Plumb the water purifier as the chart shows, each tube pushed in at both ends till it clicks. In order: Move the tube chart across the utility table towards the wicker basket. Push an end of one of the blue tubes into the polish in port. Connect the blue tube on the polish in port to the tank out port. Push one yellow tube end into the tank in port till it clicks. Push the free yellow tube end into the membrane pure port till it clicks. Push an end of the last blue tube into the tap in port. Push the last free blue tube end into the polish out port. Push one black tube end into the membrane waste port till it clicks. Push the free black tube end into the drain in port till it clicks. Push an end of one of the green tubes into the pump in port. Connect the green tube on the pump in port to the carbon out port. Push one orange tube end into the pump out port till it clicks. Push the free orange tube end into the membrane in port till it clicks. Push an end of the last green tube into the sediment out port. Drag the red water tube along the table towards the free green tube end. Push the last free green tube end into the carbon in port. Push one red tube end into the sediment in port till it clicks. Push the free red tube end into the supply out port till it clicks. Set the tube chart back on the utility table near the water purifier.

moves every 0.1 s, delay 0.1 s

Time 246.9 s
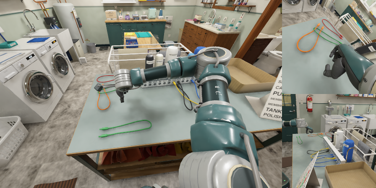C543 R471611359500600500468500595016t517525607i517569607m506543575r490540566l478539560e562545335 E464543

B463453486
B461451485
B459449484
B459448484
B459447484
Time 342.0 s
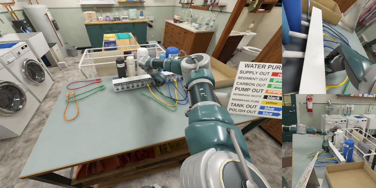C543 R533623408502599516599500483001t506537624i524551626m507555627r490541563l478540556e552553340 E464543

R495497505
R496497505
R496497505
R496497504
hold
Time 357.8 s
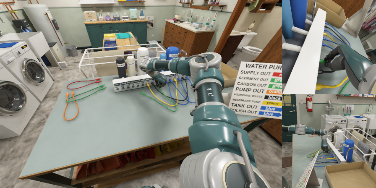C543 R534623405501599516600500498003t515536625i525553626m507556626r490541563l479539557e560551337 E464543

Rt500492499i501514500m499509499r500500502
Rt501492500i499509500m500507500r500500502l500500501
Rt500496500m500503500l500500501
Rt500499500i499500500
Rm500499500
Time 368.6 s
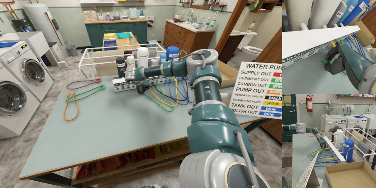C543 R501629392496600504568500573018t515530624i524564625m506563624r490540566l479539559e556549337 E464543

R500505499t501508498i499496500m500495499r500500498l500501498
Rt502516495i499492498m500492498r500500497l501500497
Rt501516495m500492497r500500497l501501497
R499502497i499492497m499492497r500500497l501501498
R499502497r500500497l501501498
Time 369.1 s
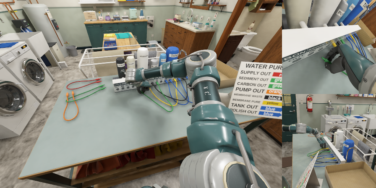C543 R501629393496600504568500573009t516537622i523561624m506560624r490540562l479540556e555549337 E464543

Rr500500497l500500498
Rt501513496i499493498r500500497l500500498
Rl500500498
Rr500501498l500501498
hold
hold
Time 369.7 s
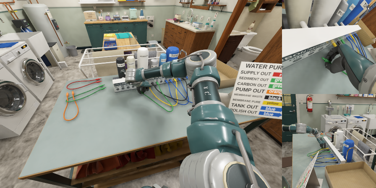C543 R501629393496600504568500573009t516537623i523561624m506560624r490541558l478541552e556549337 E464543

R497489494r500501498l500501499
R493477488500502500500
R486471477500511501500
R479475466500520502500t501514495i499492498m500492497r499502499
R474481460499524502500
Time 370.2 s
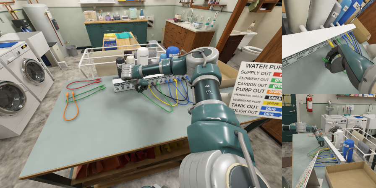C543 R495620384495600505578501563009t516536623i523561624m506559624r490542556l478542551e553546338 E464543

R475486460499525502500e471494505
R478490464499521501500e476493503
R483492471500514501500
R490495483500507500500
R497498493
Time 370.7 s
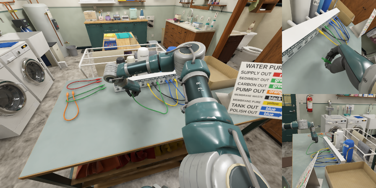C543 R486615369494600507593503537008t515536623i523560625m506559624r490543556l478542551e543543339 E464543

hold
hold
hold
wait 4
R499500498t501515495m500491497
hold
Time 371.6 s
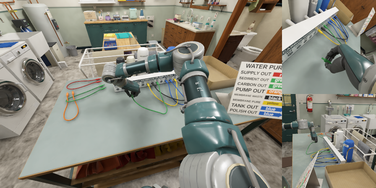C543 R486615369494600506593503536008t515536623i523560625m506559625r490543556l478542551e542543339 E464543

hold
hold
hold
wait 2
R496505512500502500500m499490495
R491511525499503500500
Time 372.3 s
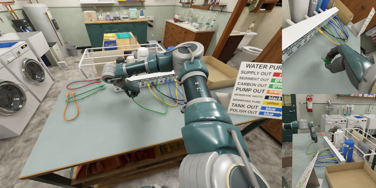C543 R485616372494600506594503535008t515536623i523560625m506559625r490543556l478542551e541544340 E464543

R488515533499503500500
R488514533500503500500
R490510529
R492506523
R496503512
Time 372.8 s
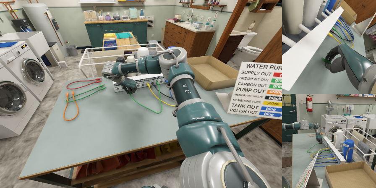C543 R480622386495600505595504532008t515536623i523560625m506559625r490543556l478542551e530549340 E464543

R499500503t502516494i499494498
hold
hold
R498499504500499500500
R497500509500498500500
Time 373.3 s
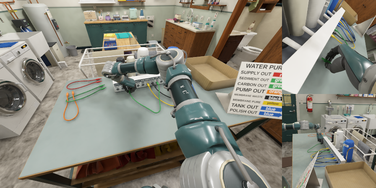C543 R479622388495600505595504532008t516536623i523560625m506559625r490543556l478542551e529549340 E464543

R497500509
R498499507
R499499506
R498499505
hold
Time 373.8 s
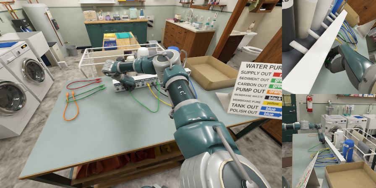C543 R478623393495600505594504533008t516536623i523560625m506559625r490543556l478542551e526550340 E464543

hold
hold
Rt502519492i499492497m499489494
R500499500t504528487i498487496m499484492
R499499501501502500500t504529485i498487495m499484491
R499499502501503500500t504530485i498486495m499483491
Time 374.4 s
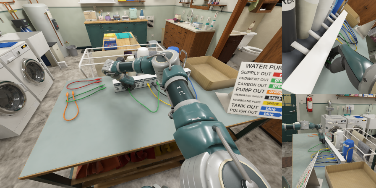C543 R478623393495600505594503533007t515537623i523560625m506559624r490543556l478542551e525551340 E464543

R498499504501505500500
R498499506501505501500
R498499506501504501500
hold
hold
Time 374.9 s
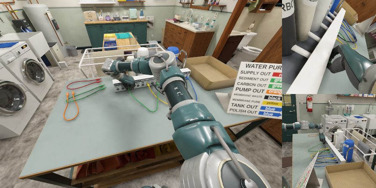C543 R477623395494600506596504527007t514537623i523559625m507559624r490543556l478542551e522552341 E464543

R499499501
Rt505524490i499490497m498486494
R499499500t502508497i500497499m499495498
R500499498t500499500i500501500m501500500
Rt500499500m501501500
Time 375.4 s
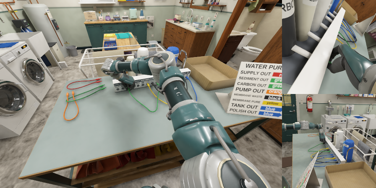C543 R477623395494600506596504526009t514535623i523560625m506560625r490543556l478542551e523552340 E464543

R500499498t500499500i500502500m501502500
R500499497500501499500t500498500i500502500
R500499496501503499500t500497500i500503500m500503499
R501501491503509499500
R502502485505515499500i499500500
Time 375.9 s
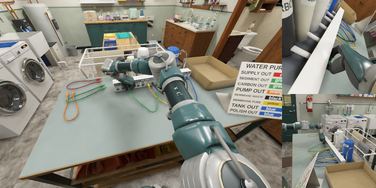C543 R478623394496600509598503521017t514532623i523564625m507564624r490543556l478542551e522552340 E464543

R503502482505518498500i500499500
R502501484505518498500t501498501i501500500m500500501r500499502l500500503
R501500490503511499500i501501500m499500501r500498506l501498505
R500500496501504500500t501498501r500499504l501497504
Ri500501500m499500500r500499506l501498504
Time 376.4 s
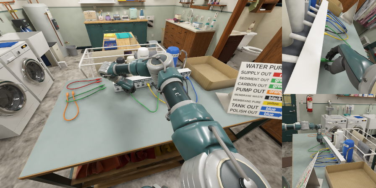C543 R479624388500599516600500498020t514529624i524564625m506565625r490541561l478540556e521553340 E464543

R500499498t501502500i500498500m500497500r500499506l500499504
R500499498t500505500i500496500m500495500
Rt500505500i500496500m500495500
Rt500505500i500495500m500494500
Rt500504500i500495500m500494499
